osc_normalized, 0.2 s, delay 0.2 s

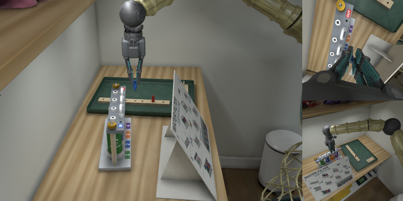R 851 -16 1076, 0 0 -100, -100 -3 0, 10. Base. Camera 815 1047 1557, -2 -88 -48, -100 2 0

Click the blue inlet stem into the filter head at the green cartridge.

[0.091, 0.220, -0.008, 0.000, 0.000, 0.000, 1.00, 0.000, 0.000, 0.000]
